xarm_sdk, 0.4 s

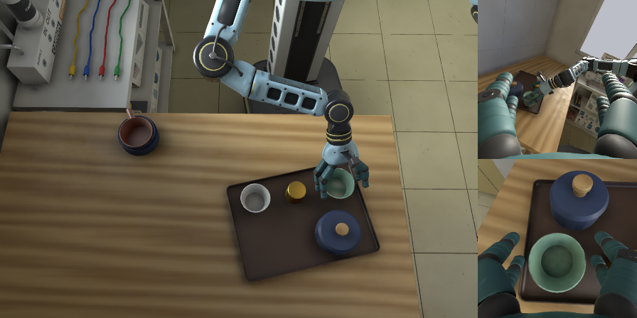R 576 -94 69, 65 7 -76, 10 -99 0, 97, tips 19 -57 131, 19 57 131, -19 57 131, -19 -56 131. L 483 192 348, 10 -99 -7, -93 -12 34, 112, tips 19 66 131, 19 -66 131, -19 -66 131, -19 66 131. Base. Camera 810 -411 1030, -34 6 -94, 17 99 1
right.set_servo_cartesian([576.1, -93.7, 69.1, 179.9, -40.9, 5.9])
right.set_gripper_position(739)
right.move_thumb(18.6, -56.7, 130.9)
right.move_index(18.6, 56.6, 130.9)
right.move_middle(-18.6, 56.7, 131.2)
right.move_ring(-18.6, -56.4, 131.5)
left.set_servo_cartesian([483.1, 192.4, 348.5, 101.5, -69.5, -4.8])
left.set_gripper_position(850)
left.move_thumb(18.6, 66.1, 131.0)
left.move_index(18.6, -66.1, 131.0)
left.move_middle(-18.6, -66.1, 131.0)
left.move_ring(-18.6, 66.1, 131.0)
base.move(0.0, 0.0, 0.0)

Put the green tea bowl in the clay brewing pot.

right.set_servo_cartesian([576.0, -93.7, 68.7, 179.8, -40.8, 6.0])
right.set_gripper_position(510)
right.move_thumb(18.6, -45.0, 132.0)
right.move_index(18.6, 41.5, 132.0)
right.move_middle(-18.6, 43.1, 132.3)
right.move_ring(-18.6, -43.7, 132.6)
left.set_servo_cartesian([483.2, 192.6, 348.4, 101.5, -69.5, -4.8])
base.move(-0.1, 0.0, 0.0)
